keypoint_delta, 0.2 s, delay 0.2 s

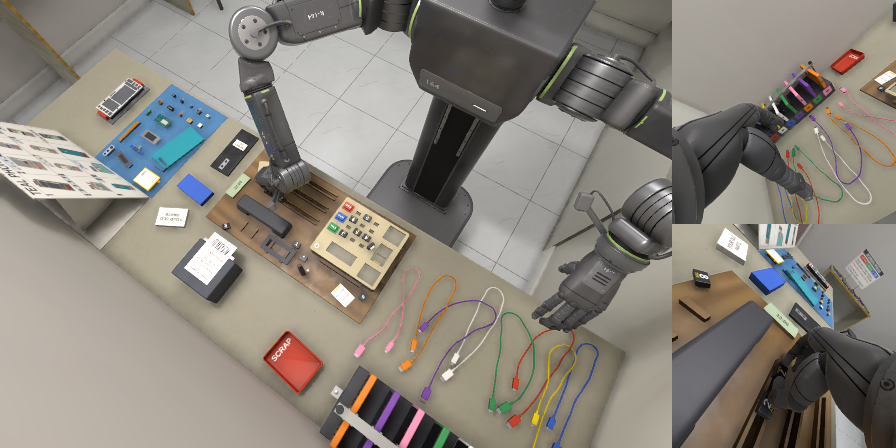R -213 898 446, 0 100 0, -82 0 57, 10, tips 14 22 90, 15 53 92, 5 36 62, -8 34 55, -18 33 50. L 347 608 105, 0 100 0, 58 0 81, 81, tips 13 10 103, 18 -89 104, 3 -90 105, -11 -90 102, -24 -88 86. Base. Camera 1738, -3 93 36, 100 3 0

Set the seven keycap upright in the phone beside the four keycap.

R500490500493499506509499494t500505499i500495499m500500495r500500497l501500498 L500500500 B500500500
